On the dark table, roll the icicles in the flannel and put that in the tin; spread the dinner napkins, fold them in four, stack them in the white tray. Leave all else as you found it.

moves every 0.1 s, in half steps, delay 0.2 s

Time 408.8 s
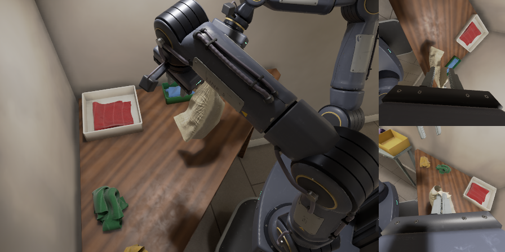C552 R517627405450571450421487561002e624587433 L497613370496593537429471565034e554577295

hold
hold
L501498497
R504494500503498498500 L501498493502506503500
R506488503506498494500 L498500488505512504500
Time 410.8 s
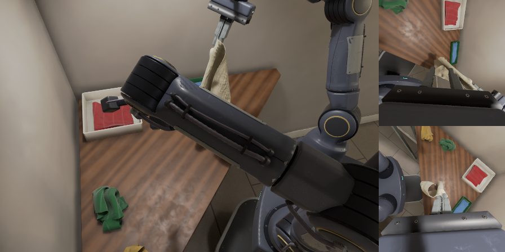C552 R523612413473593473414490551002e611587430 L491614354504582557489443582034e556578282

hold
hold
hold
L503500501
hold
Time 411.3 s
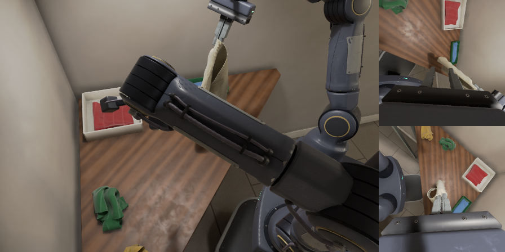C552 R523612413473593474414490551002e611587430 L491614354504582557489443582034e556578282

hold
hold
hold
hold
hold
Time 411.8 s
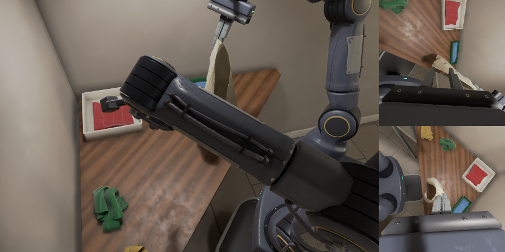C552 R523612413473593474414490551002e611587430 L491615355504582557489444582034e556578282

hold
hold
hold
hold
hold
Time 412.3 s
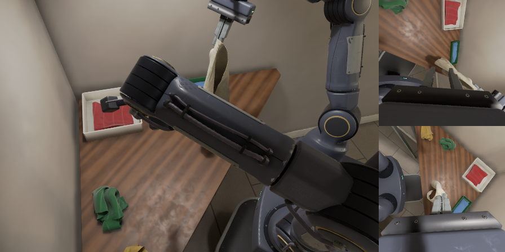C552 R523612413473593474414490551002e611587430 L491615355504582557489444582034e556578282

hold
hold
hold
hold
hold
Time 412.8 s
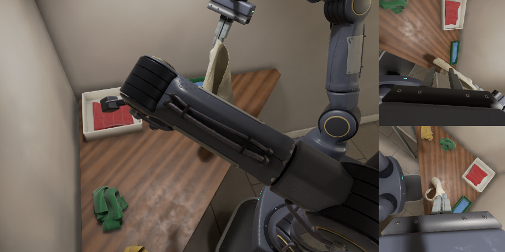C552 R523612413473593474414490551002e611587430 L491615355504582557489444582034e556578282

hold
hold
hold
hold
hold
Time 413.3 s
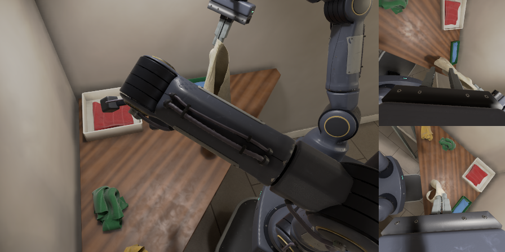C552 R523612413473593474414490551002e611587430 L491615355504582557489444582034e556578282

hold
hold
hold
hold
hold
